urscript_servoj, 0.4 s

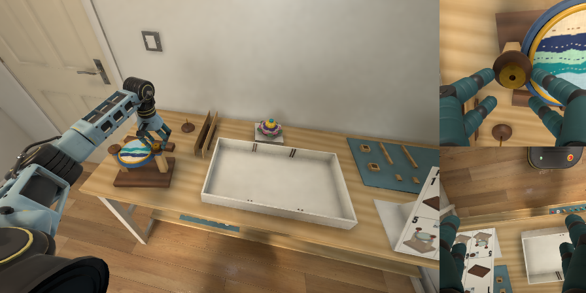R joints -32 83 61 131 -75 115 129, 308 -360 370, 0 0 -100, 0 100 0, 112, tips 19 -66 131, 19 66 131, -19 66 131, -19 -66 131. L joints 49 53 -38 73 -117 99 112, 526 430 179, 0 0 -100, -26 97 0, 39, tips 19 27 131, 19 -28 131, -19 -27 131, -19 27 131. Torso joints 779. Base. Head 20 46. Camera 129 28 681, 65 24 -72, 34 -94 0
servoj([-0.5498, 1.4551, 1.0577, 2.2828, -1.3011, 2.0131, 2.2571]) # right
rq_move(0) # right
set_thumb([0.019, -0.066, 0.131]) # right
set_index([0.019, 0.066, 0.131]) # right
set_middle([-0.019, 0.066, 0.131]) # right
set_ring([-0.019, -0.066, 0.131]) # right
servoj([0.8612, 0.9230, -0.6637, 1.2745, -2.0477, 1.7192, 1.9570]) # left
rq_move(167) # left
set_thumb([0.019, 0.027, 0.131]) # left
set_index([0.019, -0.028, 0.131]) # left
set_middle([-0.019, -0.027, 0.131]) # left
set_ring([-0.019, 0.027, 0.131]) # left
set_torso([0.779])
set_base([0.000, 0.000, 0.0000])
set_head([0.3497, 0.7982])

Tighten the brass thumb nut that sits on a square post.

servoj([0.7899, 0.9296, -0.5603, 1.2989, -2.0875, 1.7512, 2.8207]) # left
rq_move(208) # left
set_thumb([0.019, 0.020, 0.131]) # left
set_index([0.019, -0.019, 0.131]) # left
set_middle([-0.019, -0.019, 0.130]) # left
set_ring([-0.019, 0.019, 0.130]) # left
set_base([0.000, 0.000, 0.0001])
set_head([0.3480, 0.7986])
